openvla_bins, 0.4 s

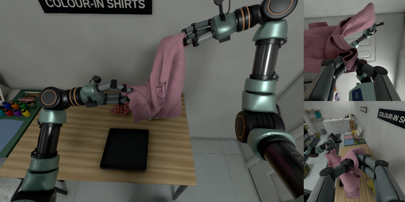R 99 -196 461, -90 17 41, 16 -73 66, 0, tips 0 -7 143, 12 9 145, -12 10 146. L -71 -32 455, 99 -11 -2, -8 -55 -83, 0, tips 0 3 141, 12 -7 144, -12 -7 145. Base. Head 0 49. Camera 1703, 0 -66 -75

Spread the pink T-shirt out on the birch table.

131 124 146 127 139 133 0 128 128 128 128 128 128 128 128 128 121 116 113 80 119 134 0 128 128 128 128 128 128 128 128 128 128 128 128 128 128
